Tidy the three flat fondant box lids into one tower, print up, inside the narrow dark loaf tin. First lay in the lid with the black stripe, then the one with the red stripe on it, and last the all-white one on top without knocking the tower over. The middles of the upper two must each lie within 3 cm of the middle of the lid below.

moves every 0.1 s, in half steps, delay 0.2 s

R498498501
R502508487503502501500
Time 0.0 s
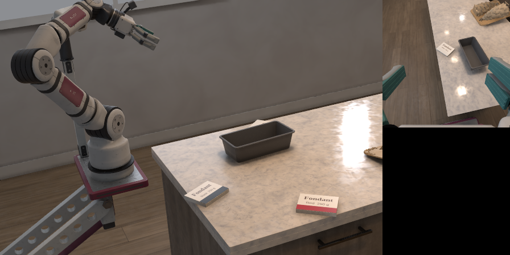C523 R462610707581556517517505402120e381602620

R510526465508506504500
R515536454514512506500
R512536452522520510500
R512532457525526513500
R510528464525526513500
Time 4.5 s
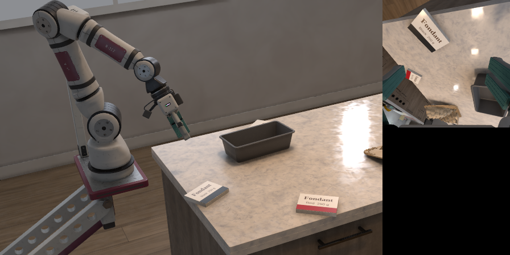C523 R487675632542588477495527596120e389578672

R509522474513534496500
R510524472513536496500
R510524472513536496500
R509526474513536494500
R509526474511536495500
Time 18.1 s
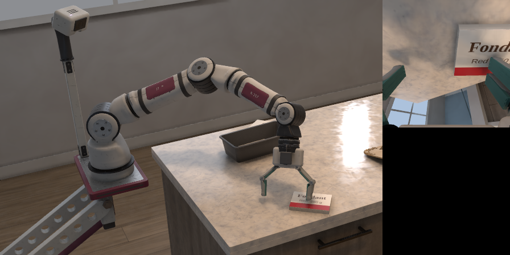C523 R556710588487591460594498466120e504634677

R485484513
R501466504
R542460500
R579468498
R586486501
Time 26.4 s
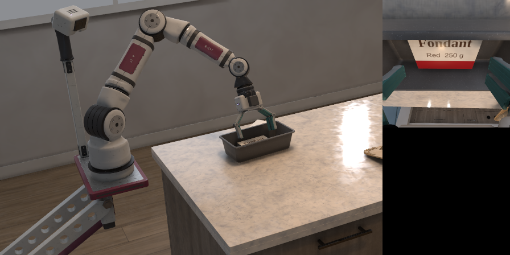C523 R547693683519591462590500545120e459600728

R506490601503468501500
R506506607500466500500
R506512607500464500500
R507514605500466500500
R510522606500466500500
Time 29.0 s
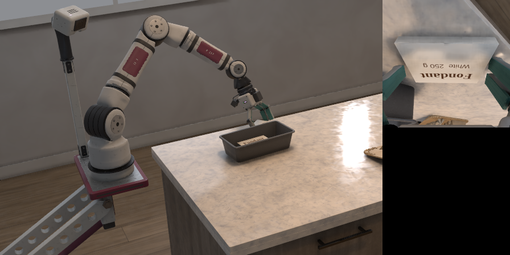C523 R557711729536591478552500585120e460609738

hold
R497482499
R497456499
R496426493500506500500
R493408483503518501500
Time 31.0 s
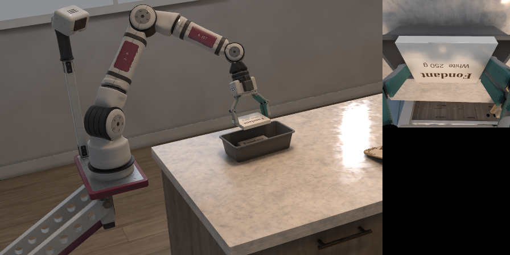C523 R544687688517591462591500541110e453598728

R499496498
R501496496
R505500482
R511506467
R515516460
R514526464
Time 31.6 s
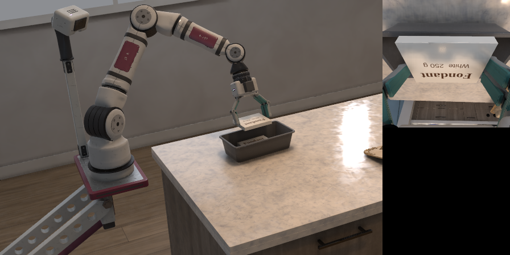C523 R545688685517591462591500542110e455598727

R509540476
R503546491
R499546498
R497534499
R497524499
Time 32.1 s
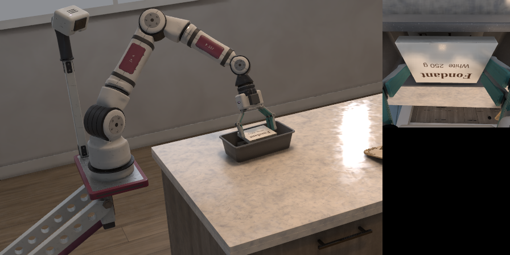C523 R548698680517591462591500541110e461601727

R497512499
R497504499
hold
hold
hold
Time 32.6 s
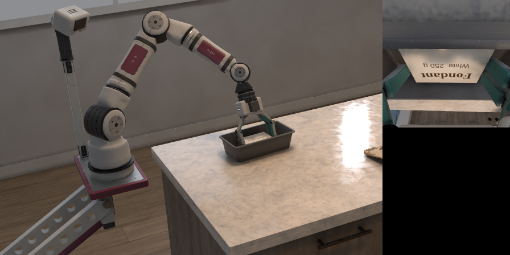C523 R548703680517591462591500541110e464604728

R500496500500500500510
hold
hold
hold
R497484499
R497462499
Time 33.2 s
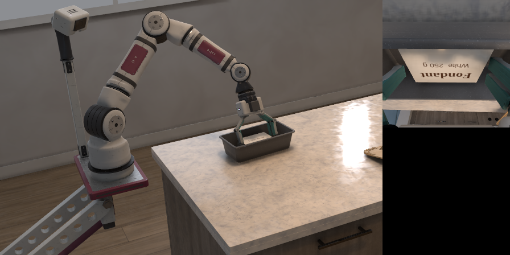C523 R548703680517591462591500541120e464604728

R496438499501500497500
R496418499505498494500
R485410498508498491500
R466414498513498488500
R445430498514496485500
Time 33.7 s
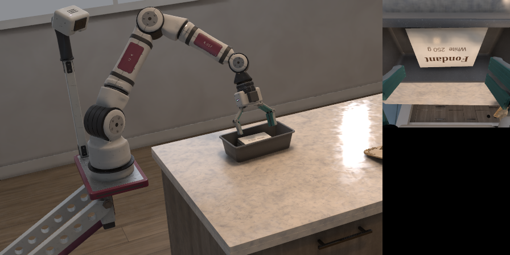C523 R547691680519591463591498542120e458598725

R428448497514496485500e396438440
R425466500513496488500e401450438
R437482499510496491500e422462438
R447490498508498493500e439470433
R453494498506500494500e449476430
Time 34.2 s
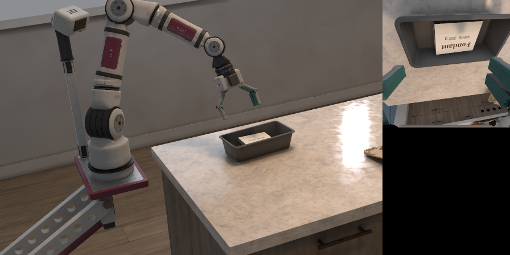C523 R533675680533591475588481544120e434582710

R460494500e457484450
R466494500502500499500e466492479
R479496500e480498496
hold
R497496499
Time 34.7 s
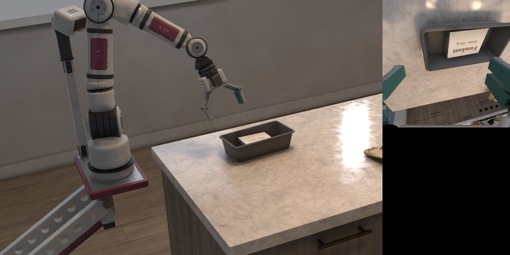C523 R521673680537591480586474544120e421576695

hold
hold
hold
hold
hold
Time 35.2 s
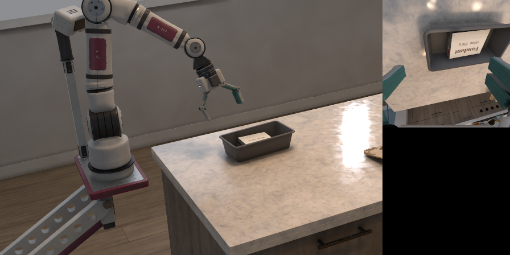C523 R521673680537591480586474544120e420577695

hold
hold
hold
hold
hold
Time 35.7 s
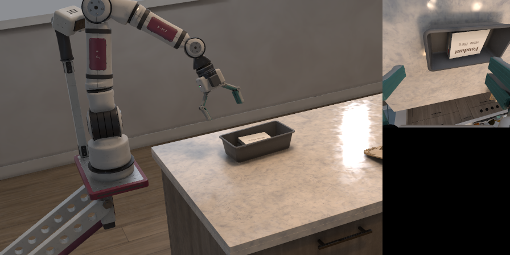C523 R521673680537591480586474544120e420577695

done
